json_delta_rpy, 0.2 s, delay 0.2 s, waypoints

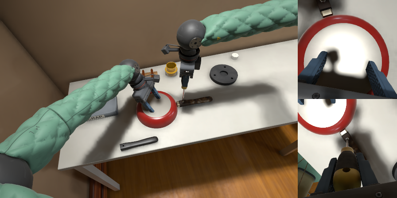R 745 -11 185, 0 0 -100, 79 -61 0, 33. L 785 120 62, -34 -30 -89, -66 75 0, 71. Base. Camera 371 284 716, 56 -19 -81, -44 -89 -10

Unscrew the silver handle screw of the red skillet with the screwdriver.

{"right": {"position": {"x": -1.6, "y": -1.0, "z": 13.5}, "rotation": {"roll": 0.1, "pitch": 0.1, "yaw": -0.3}, "grip": 0.00}, "left": {"position": {"x": -0.3, "y": 0.0, "z": -3.8}, "rotation": {"roll": 0.5, "pitch": -0.4, "yaw": -0.2}}, "base": {"forward": -0.4, "left": -0.3, "turn_left": 0.0}}
